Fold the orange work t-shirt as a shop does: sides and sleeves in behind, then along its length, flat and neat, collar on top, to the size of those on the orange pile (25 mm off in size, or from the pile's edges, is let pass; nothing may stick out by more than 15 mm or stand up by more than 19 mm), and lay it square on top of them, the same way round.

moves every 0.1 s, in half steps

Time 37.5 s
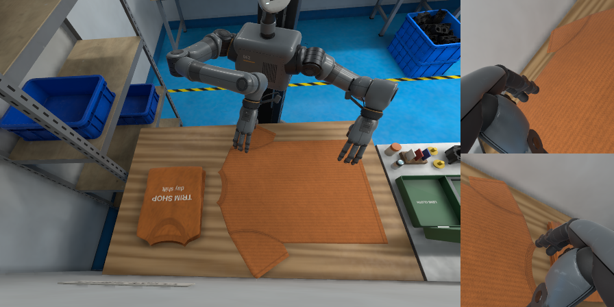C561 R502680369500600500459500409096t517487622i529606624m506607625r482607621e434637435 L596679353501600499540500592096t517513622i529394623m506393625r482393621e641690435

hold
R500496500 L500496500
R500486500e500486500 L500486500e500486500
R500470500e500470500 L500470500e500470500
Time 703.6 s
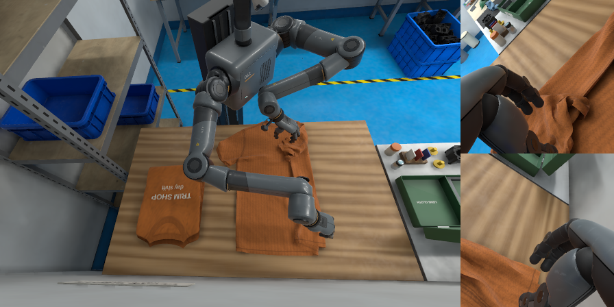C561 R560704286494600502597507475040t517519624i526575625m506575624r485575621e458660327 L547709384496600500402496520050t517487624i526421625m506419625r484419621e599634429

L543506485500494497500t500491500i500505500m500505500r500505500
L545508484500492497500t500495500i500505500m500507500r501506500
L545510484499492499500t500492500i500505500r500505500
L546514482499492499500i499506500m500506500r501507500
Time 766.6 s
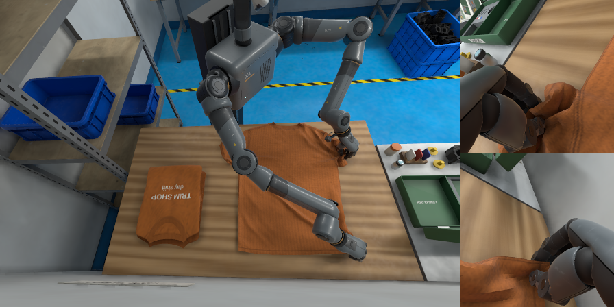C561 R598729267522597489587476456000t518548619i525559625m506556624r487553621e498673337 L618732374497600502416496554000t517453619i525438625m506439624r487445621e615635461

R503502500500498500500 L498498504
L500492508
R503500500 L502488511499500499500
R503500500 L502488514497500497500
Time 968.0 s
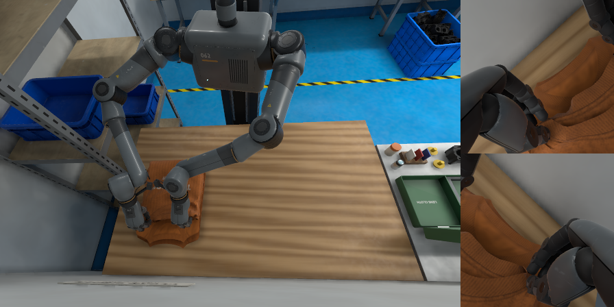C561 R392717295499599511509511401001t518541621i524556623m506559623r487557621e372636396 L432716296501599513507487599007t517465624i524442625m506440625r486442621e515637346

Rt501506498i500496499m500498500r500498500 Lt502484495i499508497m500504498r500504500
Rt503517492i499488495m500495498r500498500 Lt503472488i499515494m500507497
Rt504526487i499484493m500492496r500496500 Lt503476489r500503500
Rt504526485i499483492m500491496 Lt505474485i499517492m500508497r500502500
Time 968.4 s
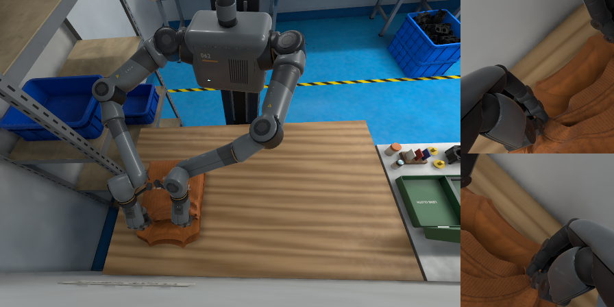C561 R392717295499599513509513401000t517548619i524555623m506554622r487555621e372635396 L433716297501599514506485599000t516452620i524445624m506445623r487446621e515637345

Rt505525485i498481491 Lt506474484i498520490m500508496
Rt506524485i498480490m500493497r500498500 Lt506474484r500502500
Lt506474484i498521490m500508496
Rt506524485i498479490m500492496
Rr500499500 Lt501507505i500501501m500501502r500505500
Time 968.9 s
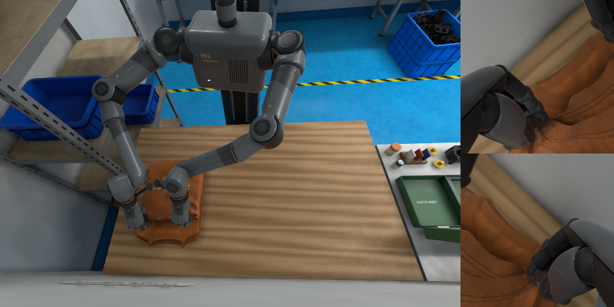C561 R392717295499599513509513401000t516550618i524555623m506553622r487552621e372635396 L433716297501599514506486599000t515450619i524446624m506445623r487448621e515637345

Li500502501
Rt506525485 Lt501504503i500504500m500503501
Lt501499501i499507499m500505500
Rm500492496 Li499507499m500506500
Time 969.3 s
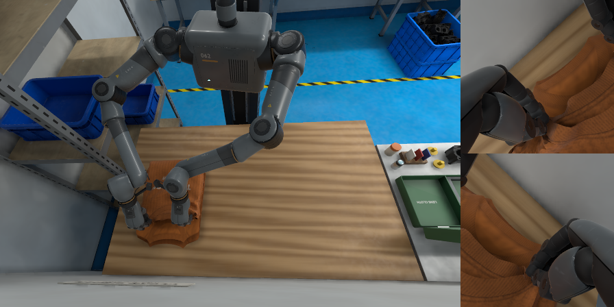C561 R392717295499599513509513401000t516550619i524554624m506553622r487551621e372635396 L433716297501599514506486599000t516456624i524446626m506447626r487452621e515637345

Ri498478489m500491496r500499500 Lt501497500m500504499
Lt503481493i499514495m500507496
Lt506465483i498521490m500511493
Rt506525484 Lt508457475i498526486m500514492
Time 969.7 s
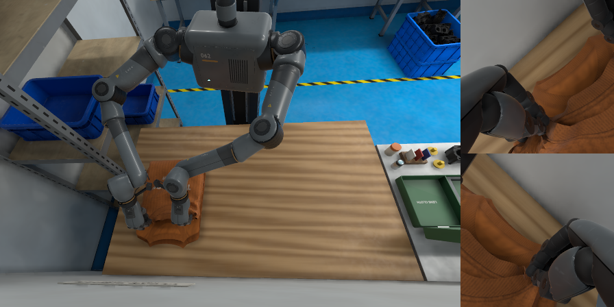C561 R392717295499599513509513401000t516550619i524554624m506553623r487550621e372635396 L433716297501599514506486599000t515455624i524449625m506449625r487452621e515637345

hold
hold
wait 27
R501496499497500500500t506525485 L500496500496500501500t509462477i498525487
R500492497494500500500t504517491i499484493m500495498r500502500 L500492497490500501500t507471484i498519490m500512493r500499500
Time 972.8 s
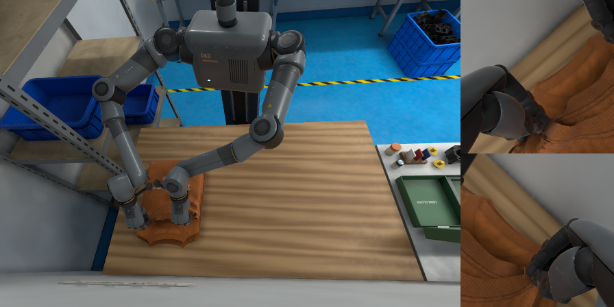C561 R392717295499599512509512401000t516550619i524554624m506553623r487550621e372635396 L433716297501599514506486599000t514452623i524449625m506448626r487452621e516637345

R499490496492500500500t502497500i500498498m500504500r499508500 L502490496487500501500t504494496i500504497m500501497r499493500
R499490496489500500500t501487504i500503500m500505501 L502490496487500501500t503504500i500500499m500501498r500496500
R500492497486500499500t501481504i501509500m500511501r499508499 L500490497487500501500t502511501i500495500m500496499r499492500
R500492497486500499500t500487504i500504501m500505502r500504500 L499490496487500501500t501506501i500499500m500499500r500498500
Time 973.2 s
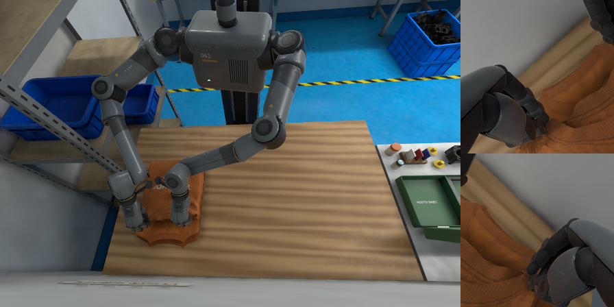C561 R392714294499600505509505401000t517543621i524557624m506557623r487557621e370635399 L433714295500600505506495600000t516456623i524447625m506447625r487448621e517637345

R499490496489500500500t500489502i501508501m500508501r499508500 L499492496489500502500t501509501i501494500m500494500r499493500
R502492496490500498500t500496500i500503500m500503500r500505501 L500494497490500501500t500503500i500498500m500498500r500498500
R502494496490500498500t500492500i501508500m500507500r499509500 L503496497492500500500t500507500i501493500m500493500r499493500
R500496497490500498500t500498500i500501500m500501500r500501500 L502496496490500501500t500502500i500499500m500498500r500498500
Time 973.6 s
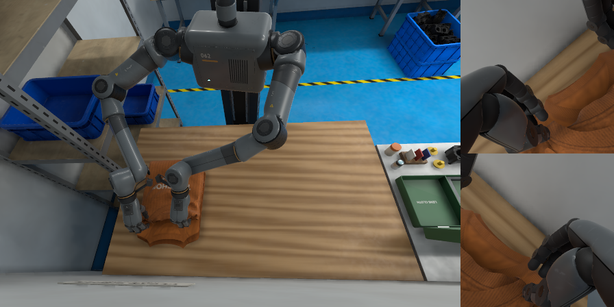C561 R392713292500600495509495401020t517529623i525565624m506566624r486566621e369636401 L433712294500600496506504600006t517465624i525441625m506442625r486441621e518637344

R500498500492500500500t500494500i500505500m500505500r500505500 L500496497490500501500t500507500i501494500m500494500r499494500
R500498500492500500500t500493500i501506500m500506500r499506500 L500496500493500501500t500510500i501490500m500490500r499490500
L500498500496500501500t500513500i501487500m500487500r499489500
Rm500504500 Lm500491500r499491500
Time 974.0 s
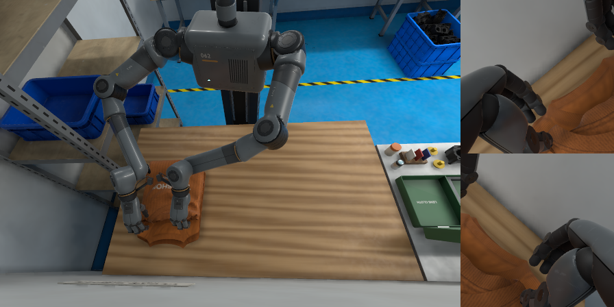C561 R392712292501600490509490401032t517523624i526571625m506571625r485571621e369638404 L433712294499600490507510599023t517473624i525433625m506433625r486433621e519637344

hold
hold
R499500501506502500500 L504500502506496497500t500499500i500501500m500501500r500501500
R496500504511506500500t500499500i500501500r500501500 L507502505511492498500t500501500i500500499m500499500r500499500
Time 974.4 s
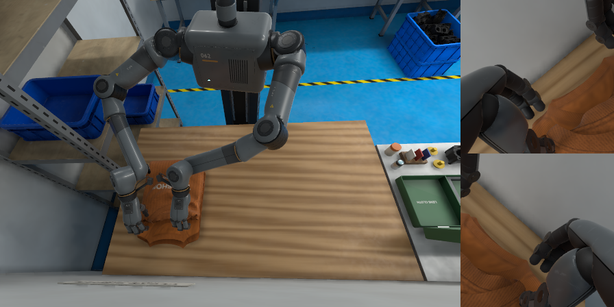C561 R391712292501600492509492401037t517520623i526573625m506574625r485573621e369637403 L433712294500600491505509599036t516480624i526427625m506427625r485427621e518637344

R493502504514508501500 L508504506514492498500
R493506504515506502500m500501500 L508506506516492499500i500498500
R496508504513504502500 L507508505513492499500
R497512503508504500500 L506510503510494499500e496498501
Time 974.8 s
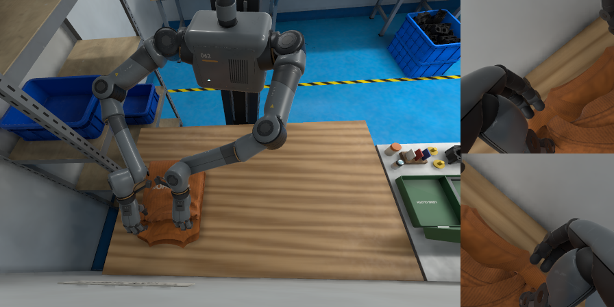C561 R390714293500600502504502400038t517520623i526574625m506574625r485574621e370636400 L435713295501600502499498600038t516480624i526426625m506426625r485426621e518638345

R499516501 L503516503e497500503
R500520500503502500500 L501520501
R500522500 L501522501
R501522501500500500500 L500522500
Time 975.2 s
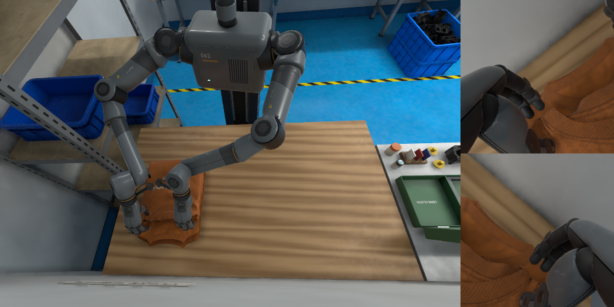C561 R390717294500600505502505400039t517520623i526574625m506575625r485574621e371638398 L435717296501600504498496600038t516480624i526425625m506426625r485426621e517639346

L500514500
R500504500t500502500i500498500m500497500r500498500 Lt500498500i500503500m500502500r500502500
R500500503t500505500i500497500m500498500r501494500 L500498503t501495500m500501500r501506500
R501500504t500502500i500498500m500498500r500498500 L501500504501500501500t500497500i500502500m500502500r500502500
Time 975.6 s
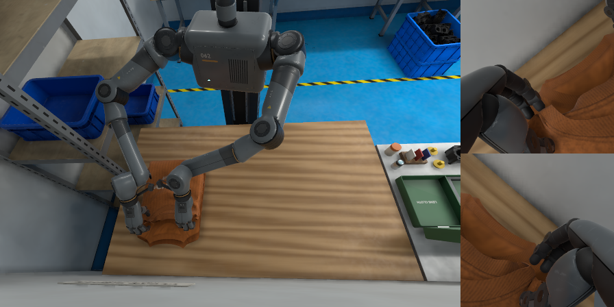C561 R390719294500600504502504400035t517521623i526573625m506573625r485572621e372639399 L435719296501600504498496600035t517479624i526427625m506427625r485428621e516640346

R500500506t500504500i500498500m500499500r500495500 L501500504t500496500i500502500r500505500
R500500506503500500500t501515497i499491499m500495499r500496500 L500500506t501486497i499508499m500505499r500504500
Rt500501500i500499500m500499500r500498500 Lt502476493i499514497m500508498
R500498500500500500500t501510498i500494499m500496499r500497500 Lm500508498r500504500
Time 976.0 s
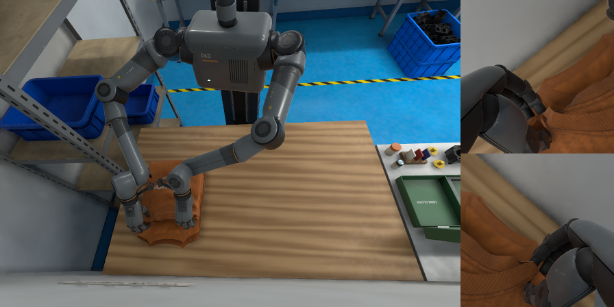C561 R390720295500600505502505400021t517530622i525567624m506570624r486567621e371638399 L435719297500600505498495600015t518465621i525435624m506432624r486433621e517640346

Rt500493501i500503500m500500501r500502500 Lt501492498i500505499r500504500
Lt500503502i500500501m500501501r500504500
Rr500503500 Lt499506503r500504500
Lt499506502i500500501m500500501r500503500
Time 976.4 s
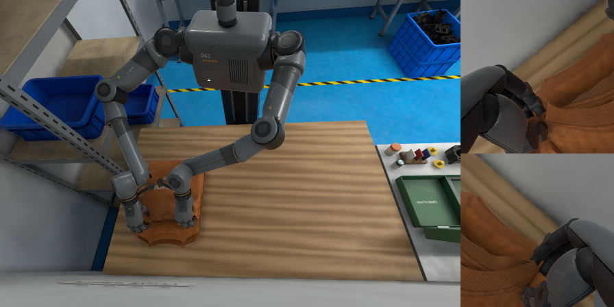C561 R390719295500600505502505400028t517525623i526569624m506570625r485569621e371638399 L435719297500600505498495600007t518460621i525438624m506436624r486438621e517640346

Lt499505502r500503500
Lt500504501m500501500r500503500
Lt500503501i500499500
hold
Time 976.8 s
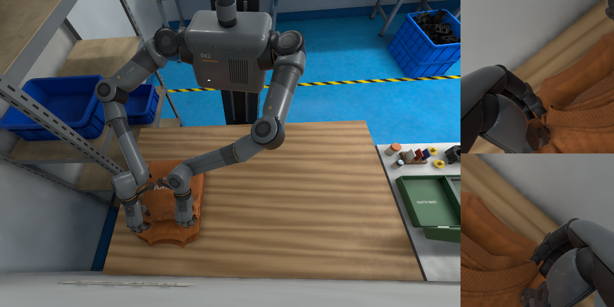C561 R390719295500600505502505400029t517524623i526570624m506570625r485570621e371638399 L435719297500600505498495600012t517466622i525438624m506437624r486441621e517640346

Lt500502501
hold
Lm500500501
Lt500501500
hold
Lr500501500
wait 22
R500500506496500501500t500502500i500499500m500497499r500498500 L501500501497500500500
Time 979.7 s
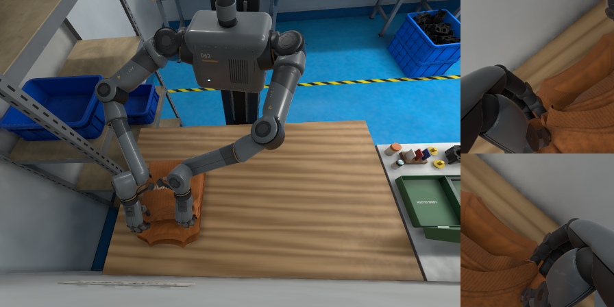C561 R390719295500600505502505400029t517524623i526570624m506570625r485570621e371638399 L435719297500600505498495600014t517468623i525437624m506436625r486442621e517640346

R500502508493500501500t500504500i500496500m500494499r500495500 L500500503494500500500t500500501i500501501m500502500r500497500
R500502508494500500500t500504500 L500502506t500496499i500501500m500502499r500499500
R501500507t500504500i499495500m500495500r500495500 Lt501485496i499508498m500505498r500501500
R501500504m500496500r500495500 Lt503472488i499516494m500509496r500503500
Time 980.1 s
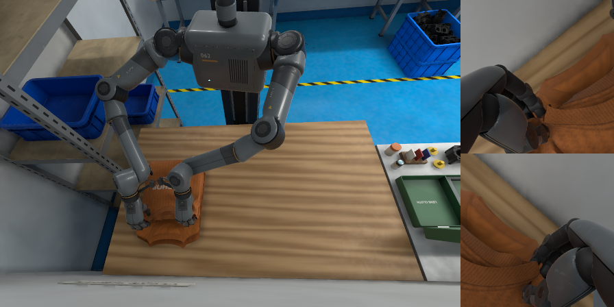C561 R390720296500600501502501400020t517528623i525566624m506564624r486565621e370639402 L435719297500600502498498600007t517463622i525440624m506439624r486441621e517640346

R501500504t499503500i500496500m500496500r500495500 L501500501t505467483i498520492m500511496
Rt499503500i500496500 Lt504473485i499517492r500502500
Rt500504500i500496500 Lt504475487i499516493
Rt500504500i500496500m500497500r500497500 Lt504473485i499518492m500510496r500502500
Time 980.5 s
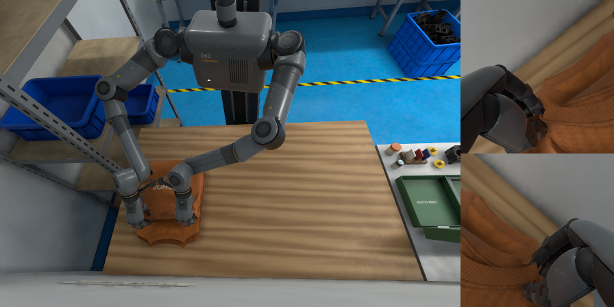C561 R390720297500600501502501400013t517532623i525561625m506560624r486560621e370639402 L435719298500600502498498600000t517457621i525442623m506441624r487444621e517640346

Rt500504500i500495500 Lt505470483i498520491m500511495
Rt500501500i500499500m500501500r500497500 Lm500512495r500502500
R500500503t502516495i499491497m500496498r500495500 Lt505470483i498521491
Rt504530487i499483493m500491496
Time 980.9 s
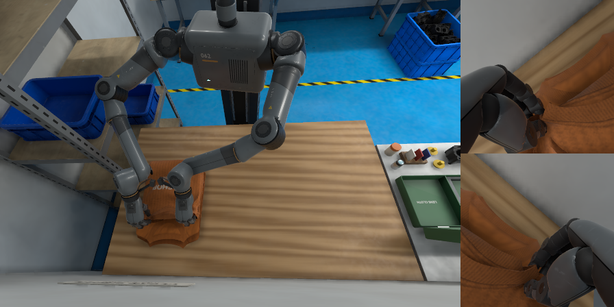C561 R390720297500600502502502400004t517537623i524557624m506558624r487555621e370639403 L435719297500600502498498600000t517457621i525442624m506441624r487445621e517640346

Rt505539479i498477489m500487494 Lt505469482m500512495r500501500
Rt505534481m500489495 Lm500513495
Li498522490r500501500
Rm500489495r500499500
Rt505532482i498477490r500498500 Lt506468482r500501500
Rm500488495 Lm500513494
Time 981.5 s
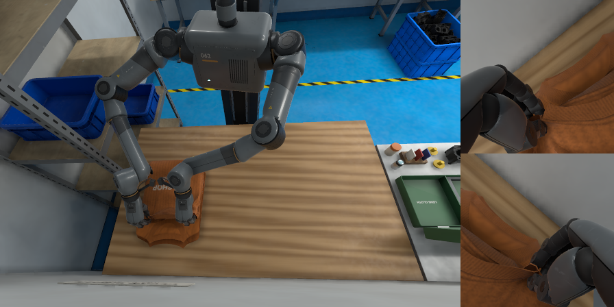C561 R390720297500600502502502400000t517542621i524558625m506557624r487553621e370639403 L435719297500600502498498600000t517457621i525442624m506442625r487446621e517640346

Ri498477489 Lr500501500
Rt506533481i498476488m500487494r500498500 Li498523490r500502499
Lt506467481
Li498523489
Lm500514494r500501500
hold
hold
Li498523489
Lt506466480
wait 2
R499496499503500500500e499484493 L500494500503500500500
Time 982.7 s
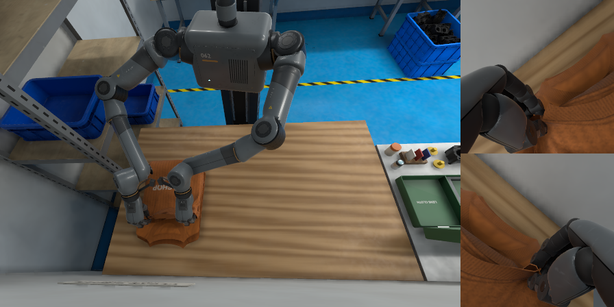C561 R390720297500600502502502400000t516542621i524557625m506557624r487551621e370639403 L435719298500600503498497600000t517457621i524442625m506442625r487448621e517640346

R500490497507500499500e501480486 L499488499506500500500
R500484497510500499500 L500484494508500500500
R502480496511498500500m500487494 L502480493510498502500
R500476494510500502500 L502476493508498500500
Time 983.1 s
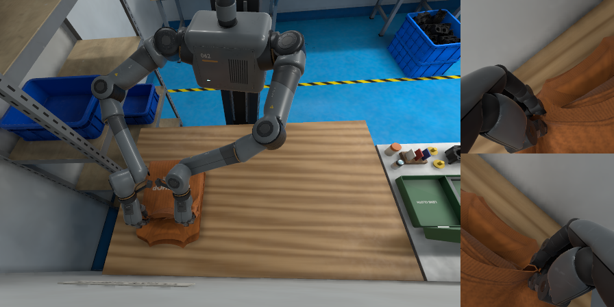C561 R390716297500600509503509400000t516543621i524557625m506556625r487551621e370635399 L435715297499600509497491600000t517457621i524442625m506442625r487448621e518639345

R500476494508500500500 L500476494510500499500m500514493
R500476494508500500500 L499476493510500499500
R500476494508500500500 L499478490508500500500
R500478492508500500500 L499480490506500500500e500484497
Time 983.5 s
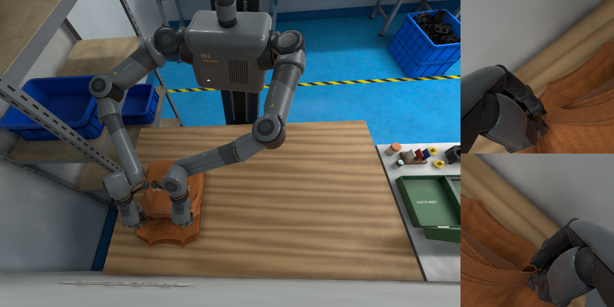C561 R390711296500599515502515401000t516543621i524557625m506556625r487551621e371632397 L435711295499599516497484599000t517457621i524442624m506442625r487448621e517636344

R500484494 L500484492506500500500e497484497
R502490496503498500500 L500490494
hold
hold
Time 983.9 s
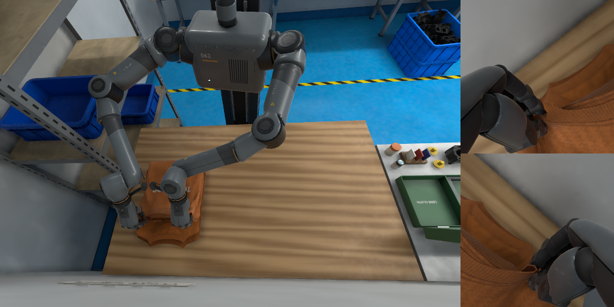C561 R390709295500598517503517402000t516543621i524557625m506556625r487551621e371631395 L435709294499598518497482598000t517457621i524442624m506442625r487449621e517634344

hold
hold
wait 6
R499496496499502501500 L502496496497500500500
R499492490496502501500 L500492492
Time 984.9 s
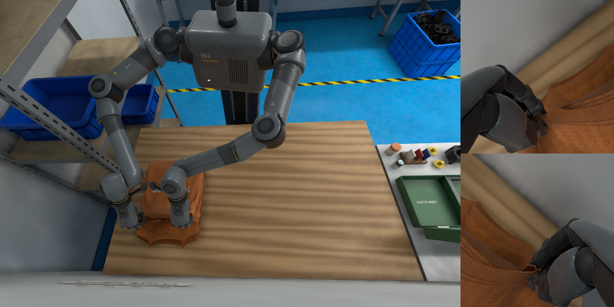C561 R390709295499599517502517401000t516543621i524557625m506556625r487551621e372631395 L435709294499599517497483599000t517457621i524442624m506442625r487449621e517634344

R501490486494500500500 L500490489494502500500
R499490484494500500500 L501490486494502500500
R499490482494500500500 L501490483494500500500
R501490480494500500500 L499492482494500500500
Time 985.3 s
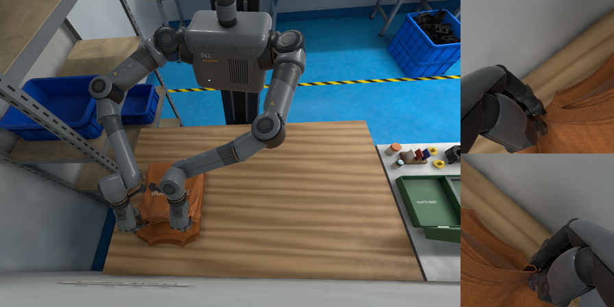C561 R390707291500599513502513401000t516543621i524557625m506556625r487551621e372631394 L435706291500599513498487599000t517457621i524442624m506442625r487449621e517633344

R501494480493500501500 L499494482492500500500
R498496480493502501500 L499496482492500500500
R498496480493500498500 L499496482494500500500
R500496479494500500500 L499498482494500500500
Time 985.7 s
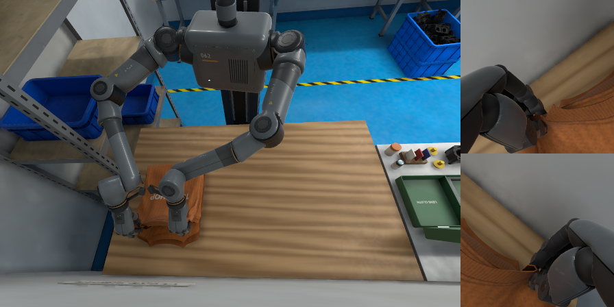C561 R389706286500600508502508400000t516543621i524557625m506556625r487551621e373632392 L435705287500600508498492600000t517457621i524442624m506442625r487449621e515633344

R499498482496500501500 L501498483
R501500486496500501500i498476488 L501500486496500501500
R500500492497500500500
hold
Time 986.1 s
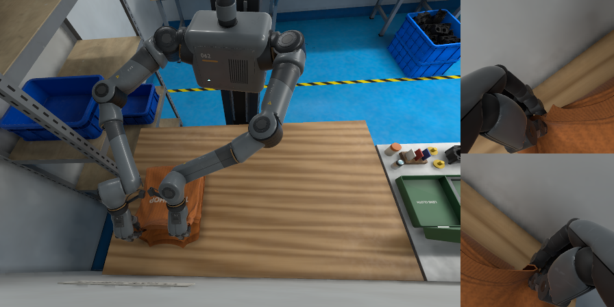C561 R389706283499600505502505400000t516543621i524557625m506556625r487551621e375633391 L435705283500600505498495600000t517457621i524442624m506442625r487449621e514633345

hold
hold
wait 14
R499500496499500499500 L500500494
R499500490 L499500490
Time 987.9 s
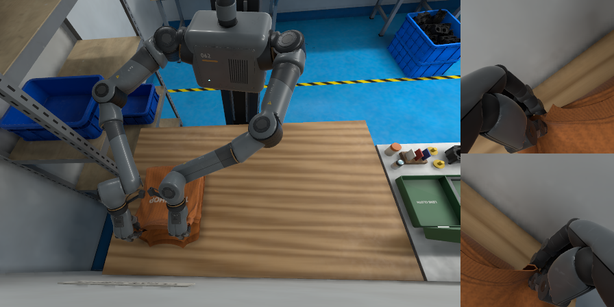C561 R389706283500600505502505400000t516543621i524557625m506556625r487551621e375633391 L435705283500600505498495600000t517457621i524442624m506442625r487449621e514634345

R501500486497500500500 L499500487497500500500
R502498482 L501500483
R501500480497500500500 L501500483497500500500
R499500482497500500500 L499498482497500500500
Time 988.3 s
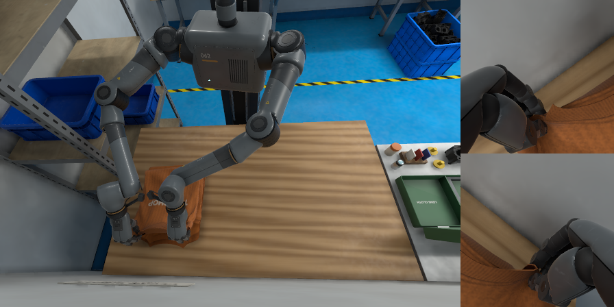C561 R389706279500600503502503400000t516543621i524557625m506556625r487551621e377634388 L435706280500600503498497600000t517457621i524442624m506442625r487449621e512634346

R499500482496500501500 L499500482496500501500
R499498482494500500500 L499500484496500501500
R501500486 L501500486497500500500
R500500489 L500500489
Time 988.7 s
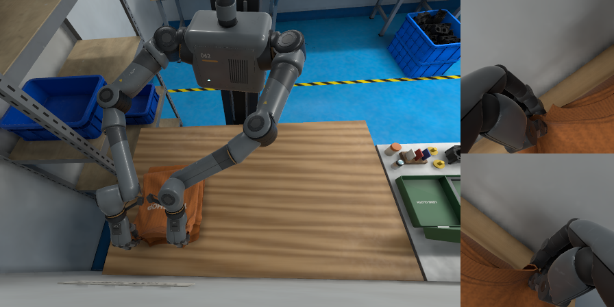C561 R389706275500600501502501400000t516543621i524557625m506556625r487551621e380635386 L435706276500600501498499600000t517457621i524442624m506442625r487449621e510635347

L500500494
R500498497
hold
hold
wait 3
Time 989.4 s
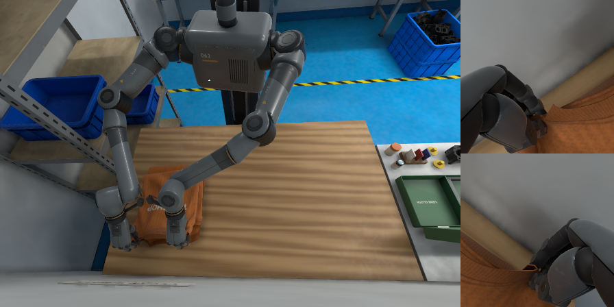C561 R389706274500600500502500400000t516543621i524557625m506556625r487551621e381635385 L435706275500600501498499600000t517457621i524442624m506442625r487449621e510635347

hold
R500504500 L500504500
R500518500e499512499 L500518500e497512500
R500534500e499528499 L500534500e499530499
R500546500e500542500 L500544497e500542500
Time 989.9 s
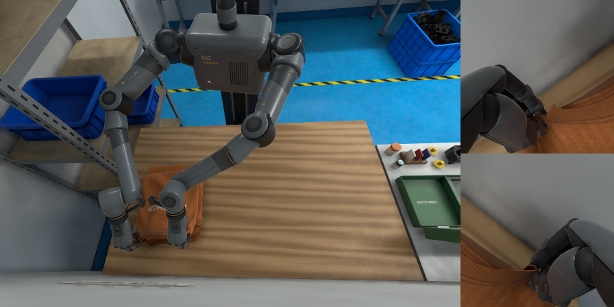C561 R389710274500600500502500400000t516543621i524557625m506556625r487551621e381638385 L435710275500600501498499600000t517457621i524442624m506442625r487449621e509638347

R500548500e500546500 L500546497e499546501
R500542500e499542501 L500540500e500542500
R500526500e497530503 L501526501e503530497
hold
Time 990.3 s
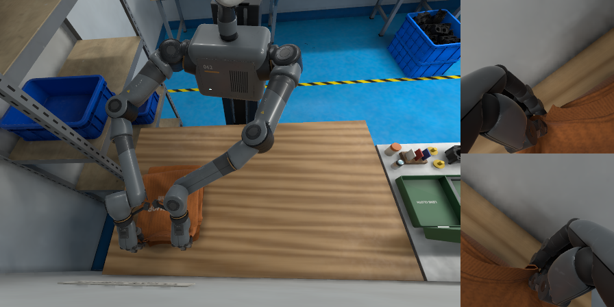C561 R389719274500600500502500400000t516543621i524557625m506556625r487551621e381647385 L435719275500600501498499600000t517457621i524442624m506442625r487449621e509647347

hold
hold
hold
hold
hold
